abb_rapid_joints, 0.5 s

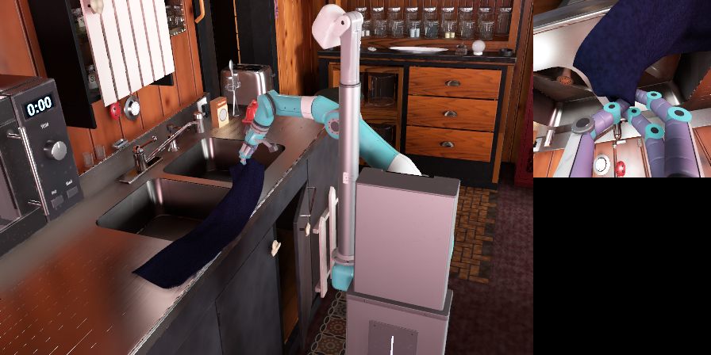R joints -76 47 48 -11 69 -116, 179 574 1088, -1 46 -89, -99 15 9, 0, tips 0 1 120, 10 16 122, -10 -2 122. Torso joints 582. Camera -1278 -195 1839, 81 38 -45, 40 -91 -7
MoveAbsJ [-76.1,46.9,48.5,-11.2,69.3,-115.8], vmax, fine, tool0;
g_MoveTo 0.0;
Set_thumb [0.0,1.2,119.9];
Set_index [9.7,16.0,121.5];
Set_middle [-9.7,-2.2,122.4];
Set_torso [582.2];

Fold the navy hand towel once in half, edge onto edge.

MoveAbsJ [-75.6,45.9,44.3,-12.1,72.8,-116.8], vmax, fine, tool0;
g_MoveTo 0.2;
Set_thumb [0.0,9.7,115.1];
Set_index [9.7,9.9,119.8];
Set_middle [-9.7,-11.7,116.8];
